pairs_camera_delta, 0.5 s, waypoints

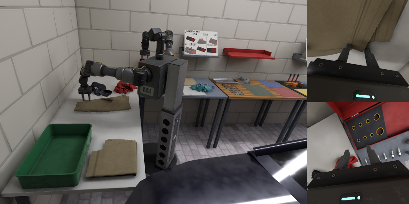R -100 -481 2076, -6 79 61, 100 9 -1, 50. L -629 -24 1690, -8 83 55, -100 -5 -6, 44. Base. Camera 1626, 7 -88 -46

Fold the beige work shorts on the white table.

R: position x=+0 y=+0 z=+0 | L: position x=-1 y=+0 z=+0 grip=-6 | base forward=+0 left=+0 turn_left=+0.0
